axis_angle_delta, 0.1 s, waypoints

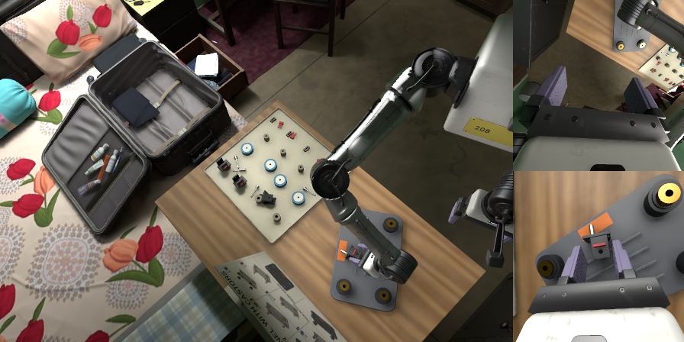R 448 -217 66, -7 -64 -77, -99 12 -1, 43. L 369 -18 465, 0 0 -100, 0 -100 0, 94. Base. Camera 753 -222 1299, -31 -33 -89, -48 87 -15

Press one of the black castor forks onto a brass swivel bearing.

right position: -0.4 -0.9 -2.8; rotation: -0.97 0.10 0.23 5.5
left position: 0.0 0.0 0.0
base: 0.0 0.0 0.0
